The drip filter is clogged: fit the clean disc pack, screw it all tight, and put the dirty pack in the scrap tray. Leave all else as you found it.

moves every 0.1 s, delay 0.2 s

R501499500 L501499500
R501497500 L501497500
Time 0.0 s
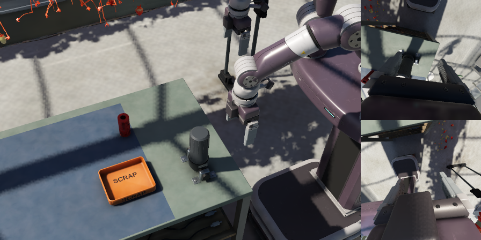C548 R550772579500600500457500590094e603670581 L547774486499600500542500409094e607684491

R501492500e500493500 L501493500e500493500
R502486500e500486500 L502486500e500486500
R502480500e500481500 L502480500e500481500
R501476500e502480500 L502476500e501479500
R501474499e503479500 L501474500e501478500
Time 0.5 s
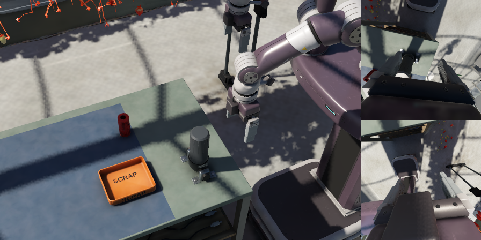C548 R550768579500600500457500590094e603667581 L547769486499600500542500409094e607681491

R501477499e501479500 L501477500e500479500
R501480500e499479500 L501480500e500480500
R501479500e500479500 L501478500e500480500
R501477500e501478500 L501477499e501478500
R502478500e500479500 L502479499e500480500
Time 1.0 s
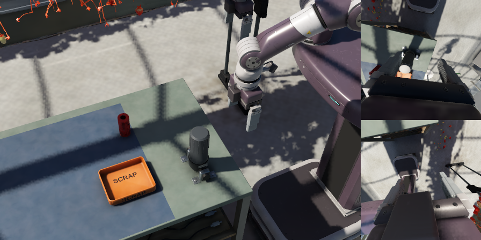C548 R550754579500600500457500590094e604654581 L547755486499600500542500409094e608667491

R502480500e499480500 L502480500e500480500
R501479500e500479500 L501478500e500479500
R501479500e500479500 L501479500e500480500
R502479500e500480500 L501480500e500480500
R502479500e500480500 L501479500e500480500
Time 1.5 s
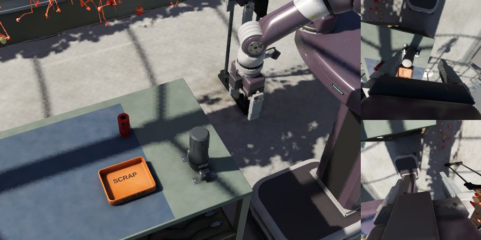C548 R550742579500600500457500590094e604642581 L547744486499600500542500409094e608656491

R501482500e498480500 L502481500e499480500
R501487500e495482500 L502487500e498483500
Re497490500 L501494500
R501498500
hold
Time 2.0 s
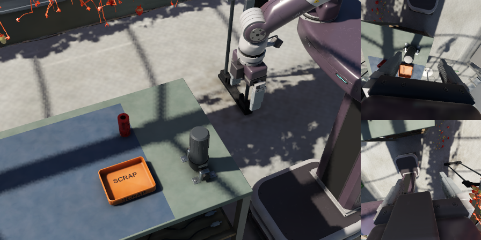C548 R550735579500600500457500590094e603634581 L547737486500600500542500409094e607647491

hold
hold
L500505501500517500500
L498511502500535500500
L497515502500544500500
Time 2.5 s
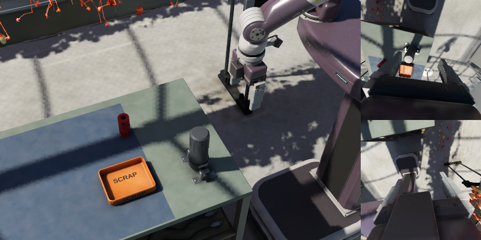C548 R550735579500600500457500590094e603633581 L546737486499600500539500408094e607647491

L497517502500550500500
L496517503500551500500
L496517503500552500500
L497518503501553500500
L497518503501553500500
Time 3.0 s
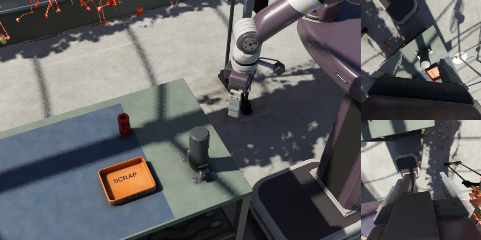C548 R550735579500600500457500590094e603633581 L543747488500600500444500417094e601652492

L496517503500551501500
L496517503500551501500
L496517502500552500500
L496518502501552500500
L496518502501552500500
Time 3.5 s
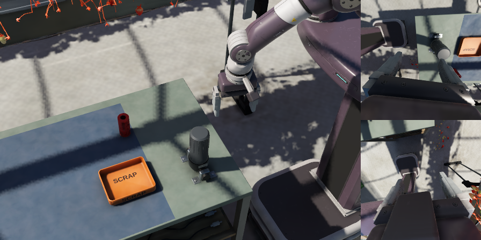C548 R550735579500600500457500590094e603633581 L541757489501600500400501502094e595659492

L496518502500553501500
L496517503500552501500
L497516503501550500500
L498514502501542500500
L498510501500531501500
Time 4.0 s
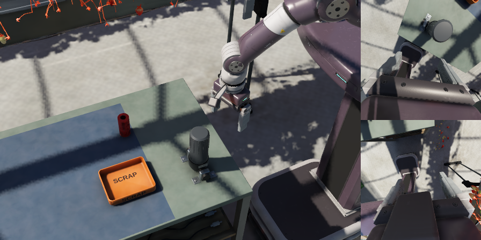C548 R550735579500600500457500590094e603633581 L538768491501600500447500585094e590666493

L499504501500517501500
L501500500
hold
hold
hold
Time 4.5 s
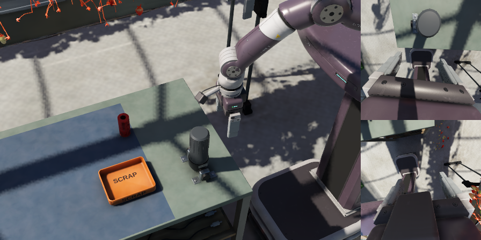C548 R550735579500600500457500590094e603633581 L537771491500600500474500597094e588668493

L501499500500500500500
B504499500
B516497500
B530494500
B538492500
B538492500
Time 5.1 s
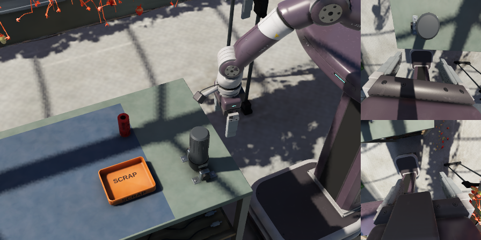C548 R545734578499600499457500590094e597633579 L532770490499600500474500597094e582668492

B529494500
B515497500
hold
hold
hold
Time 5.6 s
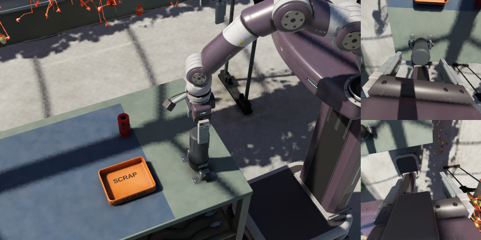C548 R530735574500600500457500590094e585633576 L517771487501600500474500597094e570667489

hold
hold
hold
hold
hold
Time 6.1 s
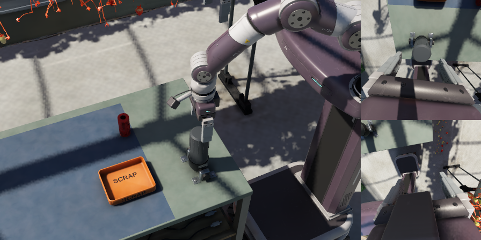C548 R530735574500600500457500590094e584633576 L518771487501600500474500597094e570668489

R504498500
L501501500
L499513499
L499525500500500500486
L501532500
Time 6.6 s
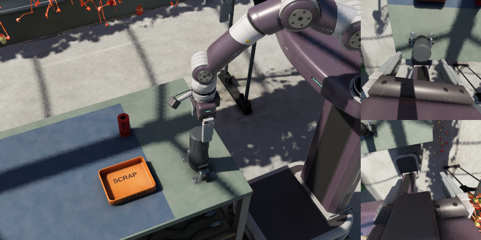C548 R531735574500600500457500590094e584633576 L518773487500600500474500597094e569669489

L502533500
R502499500 L502530500
L502525500
L502515500
hold
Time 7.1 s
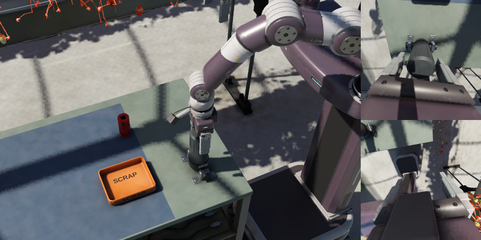C548 R531735574500600500457500590094e584633576 L518790487501600500474500597080e563681489

hold
hold
hold
L501499500500500501460
L501499500500500501460
L501499499500500500460
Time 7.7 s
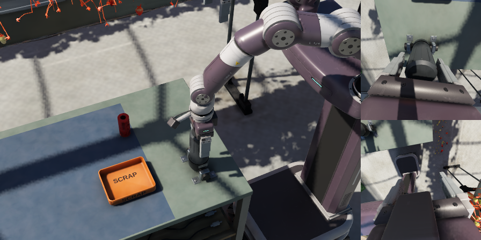C548 R531735574500600500457500590094e584633576 L518791487500600500474500597080e563682489

L501499500500500500490
L501499500500500500490
L501499500500500500490
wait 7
L501498499
hold
hold
hold
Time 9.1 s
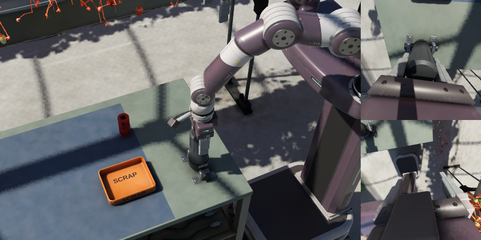C548 R531735574500600500457500590094e584633576 L518791487500600500474500597060e563681489

L501498500500477500500
L501498500500454500500
L502498499500446500500
L502498499500444500500
L502498499499445500500
L502498498499446500500
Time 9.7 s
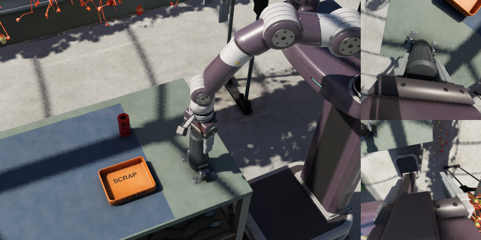C548 R531735575500600500457500590094e584633576 L518791487500600500421500561060e563681489

L503498498500445500500
L503498498500446500500
L504498498500446500500
L504498498500445500500
L504498499500445500500
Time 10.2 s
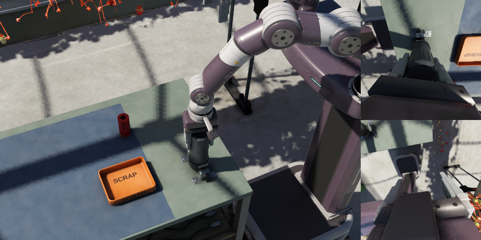C548 R531735575500600500457500590094e585633576 L517791487500600500407500463059e563682489

L504498499499446500500
L505498499499445500500
L505498499499445501500
L505498499499445501500
L505498500499446500500
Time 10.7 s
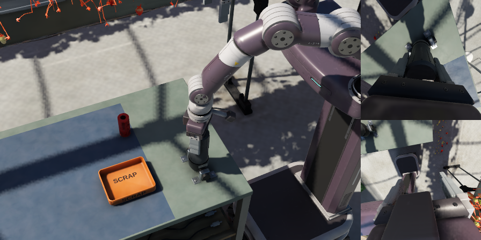C548 R531735574500600500457500590094e585633576 L517791487501600500486500401059e563682488

L505498500499446500500
L505498500499445500500
L505498500499445500500
L505498500499445499500
L504498501499445499500
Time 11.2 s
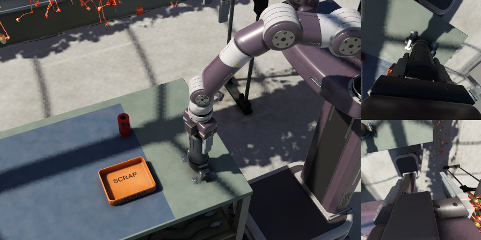C548 R531735574500600500457500590094e585633576 L517791487500600501571501430059e563681488

L504498501499446499500
L504498501499446499500
L504498501499445499500
L504498501499446499500
L503498501499445499500
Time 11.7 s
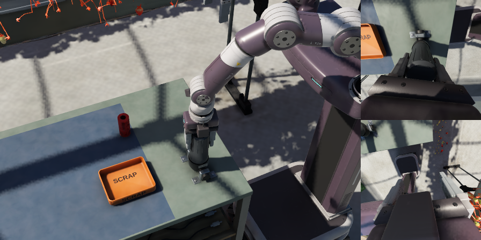C548 R531735574500600500457500590094e585633576 L517791487499600501596501526059e564681488

L503498501499446499500
L503498501500449499500
L503498500500469499500
L503498500500494499511
L503498500500521499500
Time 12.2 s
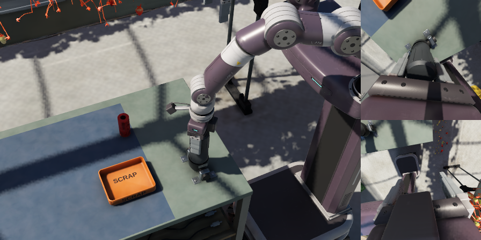C548 R531735574500600500457500590094e585633576 L518791487499600500523500597059e564681488

L503498500500544499500
L502499500500553499500
L501500500501554500500
L500500500501555500500
L501499499500554500500
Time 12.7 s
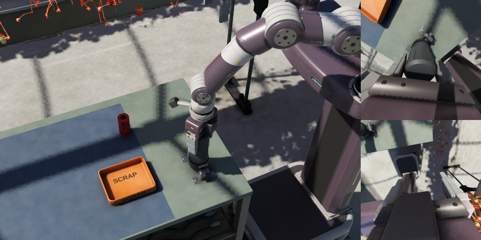C548 R531735574500600500457500590094e584633576 L518790487500600500575500566070e564681488

L502499500500555500500
L502499500501555500500
L501499500501555500500
L501499499500555500500
L501499500500554500500
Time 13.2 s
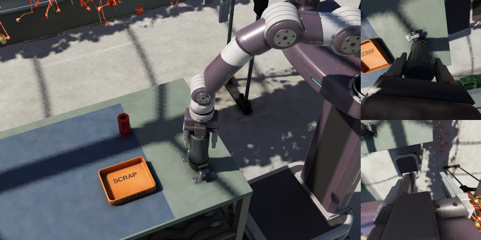C548 R531735574500600500457500590094e584633576 L518790487500600500595500469070e564681488

L501499500500554500500
L501499500500554500500
L501499499501555500500
L501499499501554499500
L501499500500555500500
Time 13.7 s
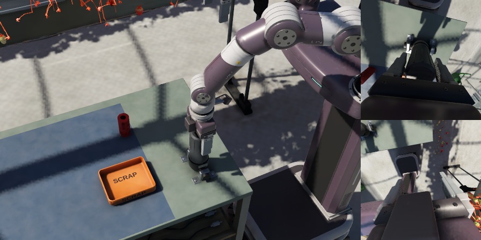C548 R531735574500600500457500590094e584633576 L518790487500600500521500402070e564681488

L501499500500555500500
L502499500500555500500
L501499500500555500500
L501499500501555500500
L501499499501554500500
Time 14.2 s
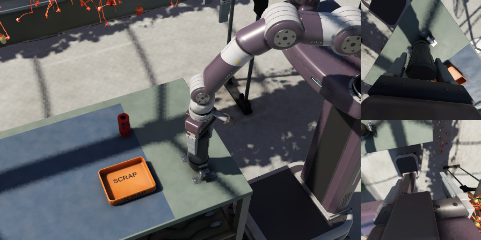C548 R531735574500600500457500590094e584633576 L518790487500600500426500433070e564681489

Re499501500 L502500499500551500500e497498500
L501499500500532500500
L501499500500511500500
hold
hold
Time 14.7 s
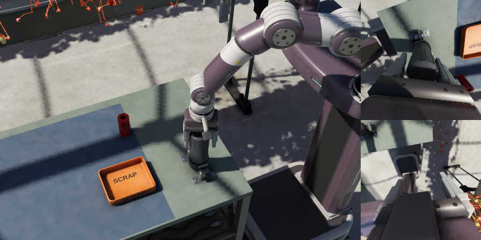C548 R531735574500600500457500590094e584633576 L518790487500600500400500505070e563681489

L502499500500476500475
L501499500500453501500
L501499499500447501500
L504499500500446500500
L504499500500444500500
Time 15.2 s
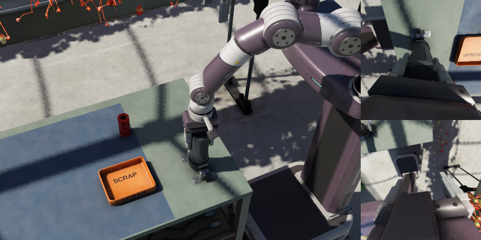C548 R531735574500600500457500590094e585633576 L517790487500600500404500472059e563681489

L504499500499444500500
L504499500499445500500
L504499500499445500500
L504499500499445499500
L504499500499445499500
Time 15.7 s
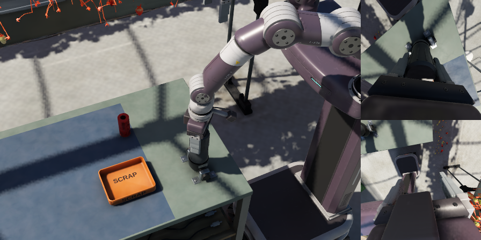C548 R531735574500600500457500590094e585633576 L517790487500600500485500401059e563681488

L504499500499445499500
L504499500499445499500
L504499500499445499500
L504499500499445499500
L504499500499445499500
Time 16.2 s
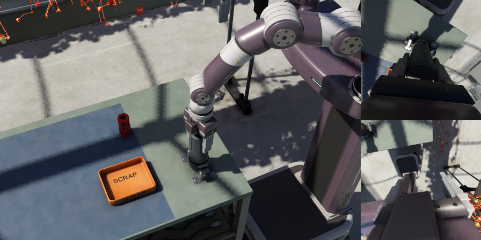C548 R531735574500600500457500590094e585633576 L517790487499600501578501437059e564681488

L504499500499445499500
L504499500499445499500
L504499500500445499500
L504499500500445499500
L504499500500444499500
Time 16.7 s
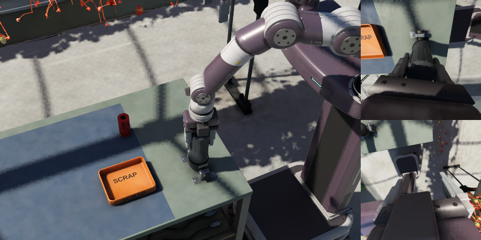C548 R531735574500600500457500590094e585633576 L517790487499600500597501526059e564681488

L504499500500445499500
L504499500500449499500
L504499500500469499500
L504499500500492499511
L504499500500521499500
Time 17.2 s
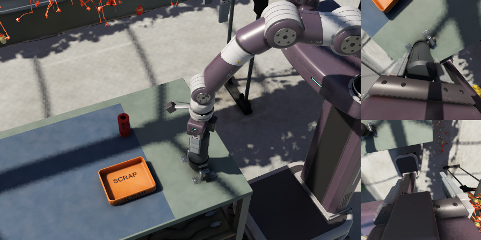C548 R531735574500600500457500590094e585633576 L517790487499600500529500596059e564680488

L502499500500544499500
L501499500501553499500
L500500500501554500500
L501500499501554500500
L502499500500555500500
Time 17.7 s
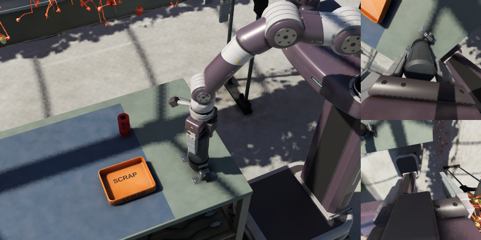C548 R531735574500600500457500590094e584633576 L518790487500600500575500566070e564681488

L501499500500554500500
L501499500501555500500
L501499499501555500500
L501499499500555500500
L501499500500554500500
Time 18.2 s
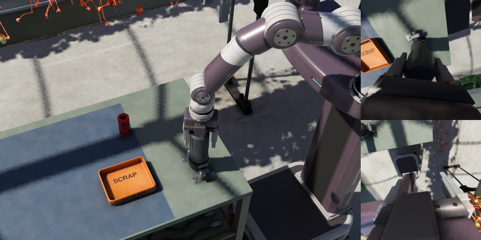C548 R531735574500600500457500590094e584633576 L518790487500600500595500468070e564681488

L501499500501555500500
L501499500501554500500
L501499500500554500500
L501499500500555500500
L501499499500555500500
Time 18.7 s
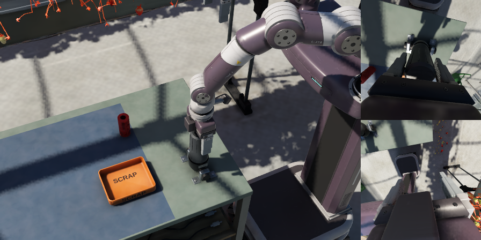C548 R531735574500600500457500590094e584633576 L518790487500600500521500402070e564681489

L501499499500555500500
L501499500501555500500
L501499500501554500500
L502499499500554500500
L502499500500555500500
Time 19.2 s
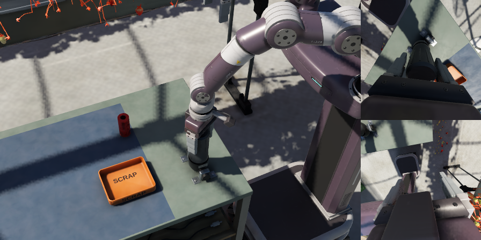C548 R531735574500600500457500590094e584633576 L518790487500600500426500433070e564681489

L501499500500550500500
L501499500500531500500
L501499500500507500475
L501499499500479500500
L504499499500456500500
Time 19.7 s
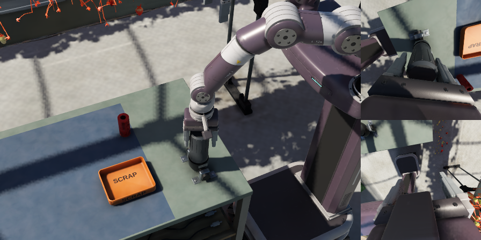C548 R531735574500600500457500590094e584633576 L518790487500600499400500506068e564681489

L504499499500446500500
L504499499500444500500
L504499499500444500500
L504499499500444500500
Re499501500 L504499500499444500500e497498500
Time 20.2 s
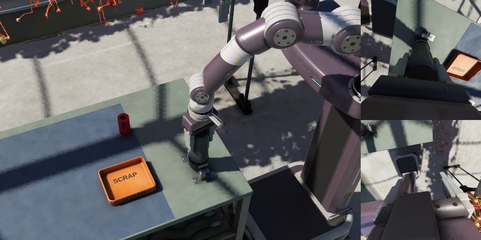C548 R531735574500600500457500590094e585633576 L517790487500600500430500429059e564681489

L504499500499444500500
L504499500499445500500
L504499500499444500500
L504499500499444500500
L504499500499444499500
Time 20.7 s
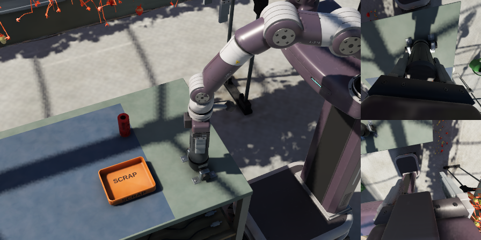C548 R531735574500600500457500590094e585633576 L517790487500600501525501403059e564680488

L504499500499444499500
L504499500499445499500
L504499500499444499500
L504499500499443499500
L504499500499444499500
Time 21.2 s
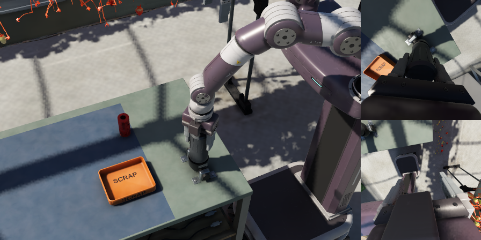C548 R531735574500600500457500590094e585633576 L517789487499600501596501473059e564680488

L504499500499444499500
L504499500499445499500
L504499500499445499500
L504499500500444499500
L504499500500448499500
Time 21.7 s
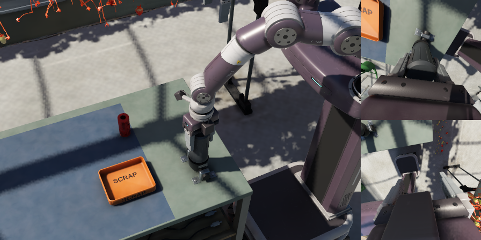C548 R531735574500600500457500590094e585633576 L517789487499600500571501570059e564680488

L503499500500468499500
L503499500500488499500
hold
hold
L503499500500522499511
